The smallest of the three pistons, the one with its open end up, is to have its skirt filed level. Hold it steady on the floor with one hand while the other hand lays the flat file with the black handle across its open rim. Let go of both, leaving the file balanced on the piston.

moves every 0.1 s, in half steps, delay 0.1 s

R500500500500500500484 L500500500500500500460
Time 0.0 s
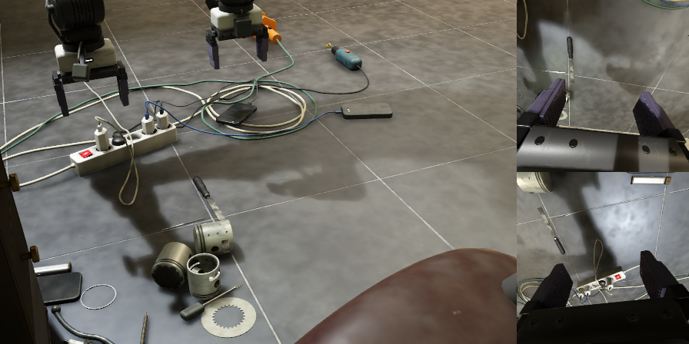C532 R423612496500600500407500464094e382550566 L486614551500600500594500535094e495555632

R504506511498494498500 L505508513500506500460
R510514529495484497500 L513518532500518500460
R514520546493476497500 L521526549500526500500
R517524552493472495500 L524530556500528500461
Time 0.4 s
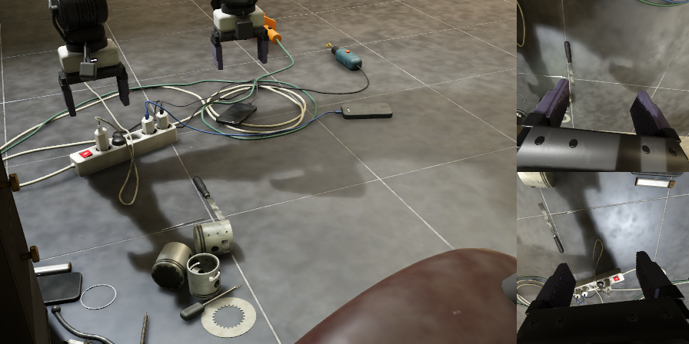C532 R425614501501600497411500455078e380551570 L489617557500600500597500525077e500555637

R520526553493470495500 L525532558500530500500
R519524549493470495500 L524532554500532500500
R519524549492470493500 L524534554500532500500
R520526553492468493500 L524536556500534500500
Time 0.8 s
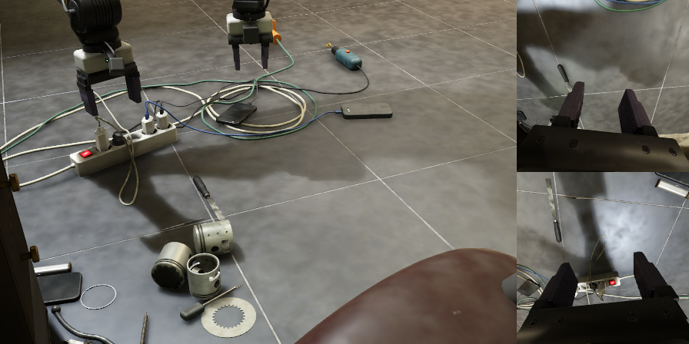C532 R429619511506600493421500438078e377551575 L493623568500600500600500504047e506556644

R520528557492468491500 L526536562500534500500
R521528561492468491500 L528536566500534500500
R521528561494466491500 L526536566500536502500
R521528561494466491500 L528538566500536500500
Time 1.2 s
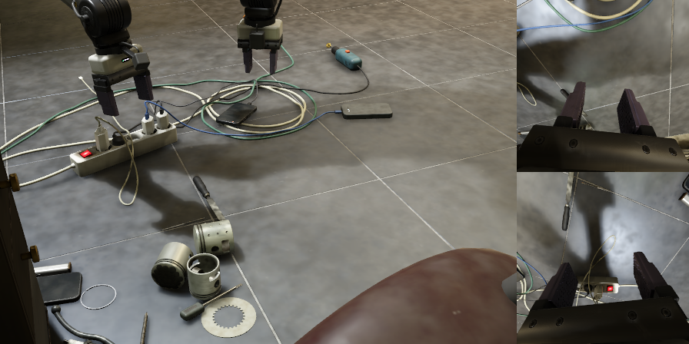C532 R433625524514598489439500421078e373551582 L499631581500600500598500478047e516554653

R521528559494466491500 L527538562500536500500
R521528559496466491500 L527538562500536500500
R523528559496466491500 L526536564500536500500
R521528561496466491500 L528536564500536500500
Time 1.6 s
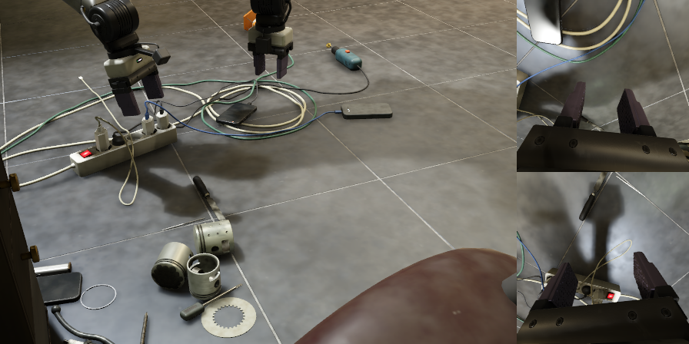C532 R438631537523597490461500408078e370550587 L505639595500600500588500453047e527551660

R521528561497468488500 L527536562500534500500
R521526559497468488500 L526536562500534500500
R520526555498468490500 L525534560500534500500
R520524555500468490500 L525534558500534500500
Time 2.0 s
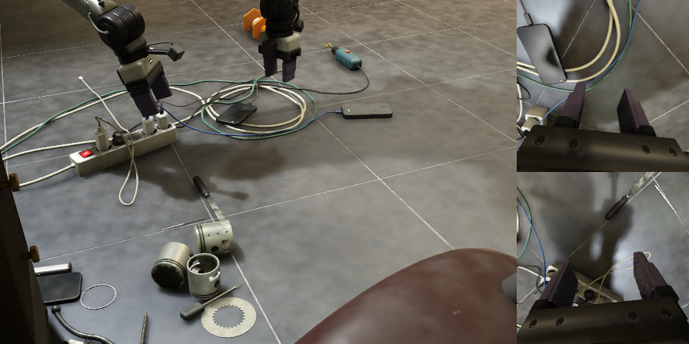C532 R442637550532594495485500401078e368550588 L510647609500600500573500431047e535548665

R520524553500470492500 L524532556500532500500
R517522552500472492500 L523530552500530500500
R517522550500472492500 L523530550502528500500
R514522548500474492500 L521528549502526500500
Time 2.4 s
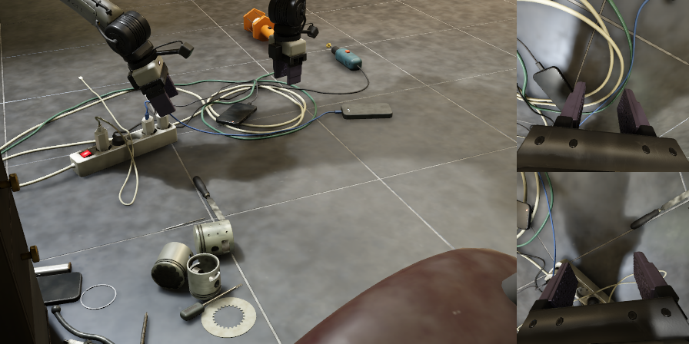C532 R446642562539592503508500400078e369550587 L516654621500600500554500416047e541545667

R511514532501482494500 L513520534500520500500
L505508515
R500500502
R498500498
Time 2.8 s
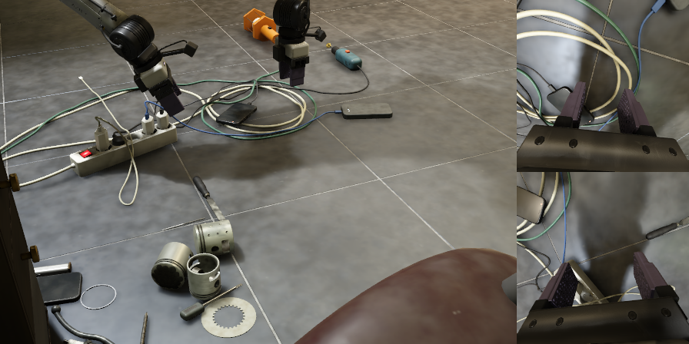C532 R448645568541591507518500402078e370550585 L518657627500600500544500410047e543545667

hold
hold
hold
B501500496
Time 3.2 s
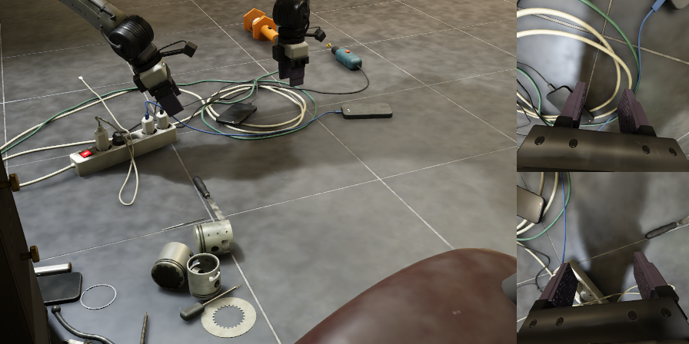C532 R448645568541591507518500402078e370550585 L518657627500600500544500410047e543545667

B502500490
B503500483
B505500476
B506500470
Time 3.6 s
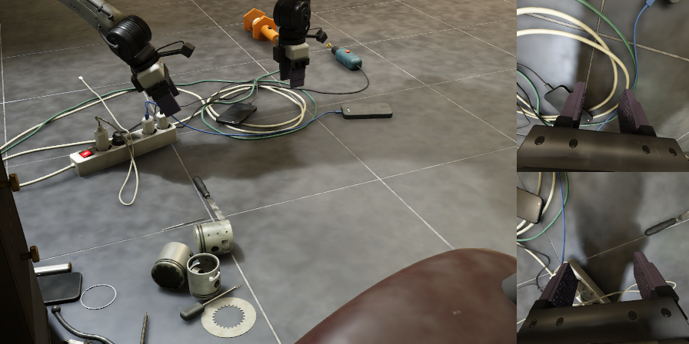C532 R447645567542591506515500401078e369550587 L518657623500600500541500409047e544545664

B508500464
B509501458
B510502451
B512501446
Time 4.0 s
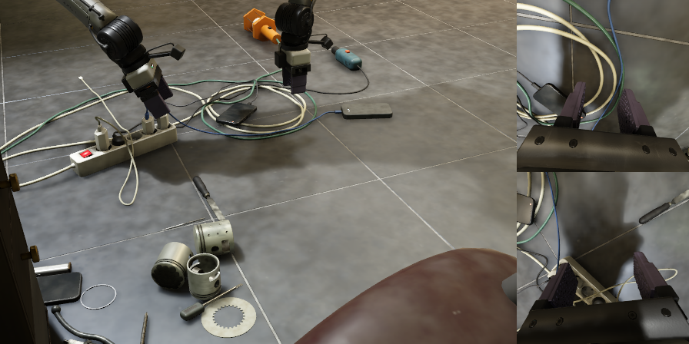C532 R441645565542591500501500400078e367550595 L520657611500600500528500404047e551545646

B514502441
B515504436
B516504432
B517505429
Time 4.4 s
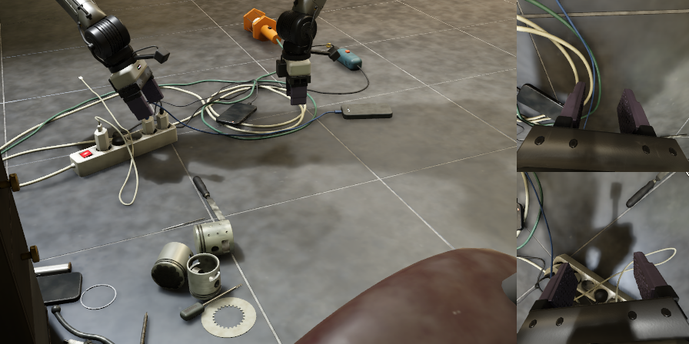C532 R434645563541591493485500401078e366550603 L520657595500600500512500401047e556545629

B518507425
B519508422
B519510419
B519512417
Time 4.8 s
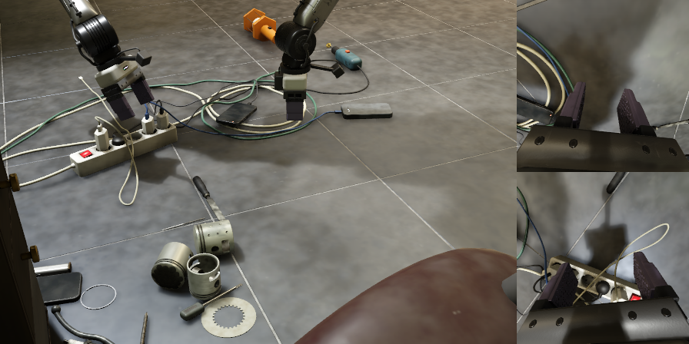C532 R427645561539591484463500407078e369550616 L517657574500600500489500401047e560545598

B519513416
B519514416
B518515415
B516517415
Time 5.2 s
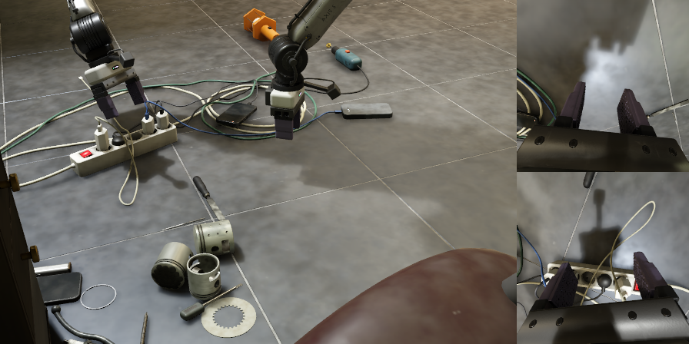C532 R420645562533591474438500422078e382550632 L510657548500600500462500408047e557545556

B514517416
B514517418
B512518419
B510518422
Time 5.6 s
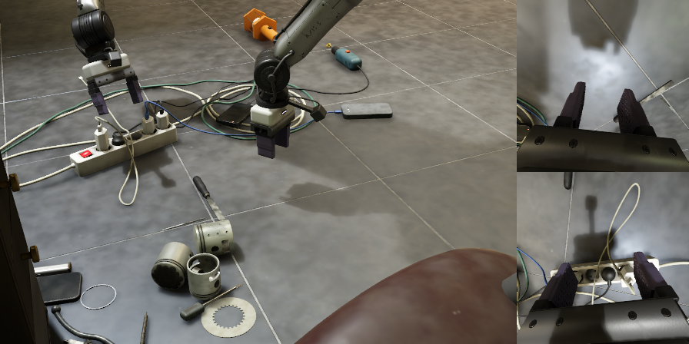C532 R417645564526591467422500437078e393550640 L503657531500600500443500418047e551545532

B509517425
B507517428
B506516431
B505514436
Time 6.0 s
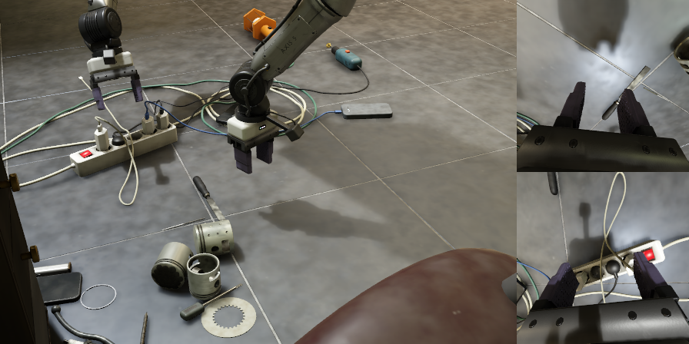C532 R417645568518591462410500456078e411550648 L492657517500600500426500433047e540545507

B503513441
B502512447
B502510452
B501509457
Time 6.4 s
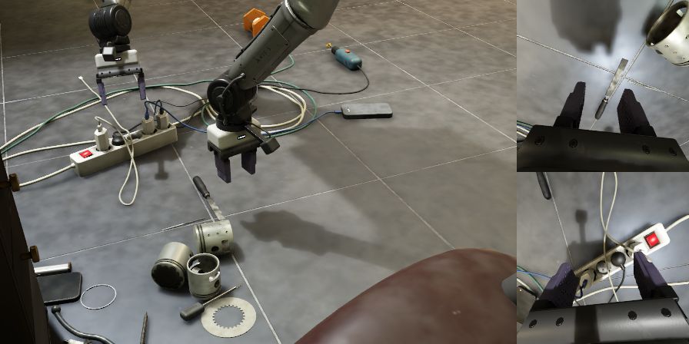C532 R418645572512591460404500472078e426550652 L483657509500600500415500447047e528545490

L498500500 B500508464
B500506470
B500504476
B500503483
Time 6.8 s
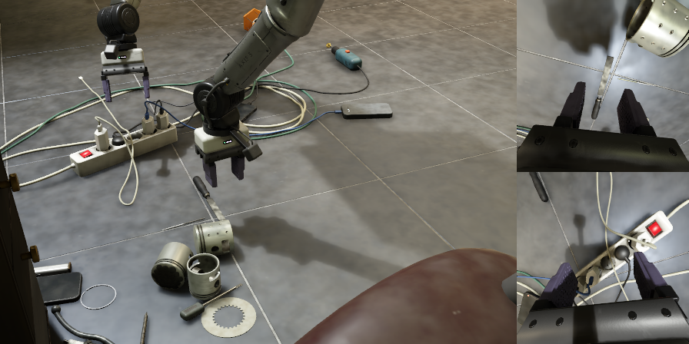C532 R420645575507591459402500482078e437550653 L478657505500600500410500456047e519545481

B500502490
hold
hold
hold
